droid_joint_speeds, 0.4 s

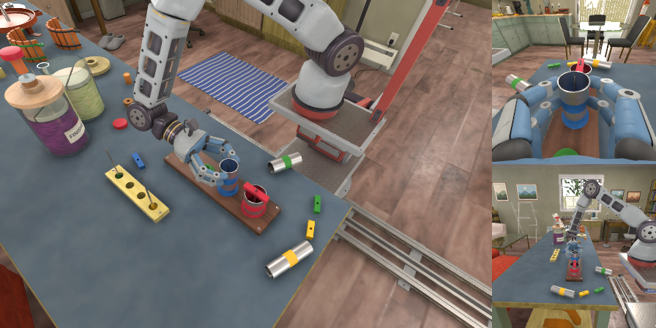R joints 28 52 106 49 87 -73, 720 -16 92, -17 94 -30, 98 18 0, 39, tips 19 -27 146, 18 28 146, -18 27 146, -18 -27 146. Torso joints 391. Camera 1034 262 623, -52 -37 -77, -64 77 6

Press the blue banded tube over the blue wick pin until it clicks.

[0.00, 0.01, 0.00, 0.00, -0.01, -0.01, 0.81, 0.000, 0.000, 0.000, 0.000, 0.000, 0.000, 0.000, 0.000, 0.000, 0.000, 0.000, 0.000, 0.000]
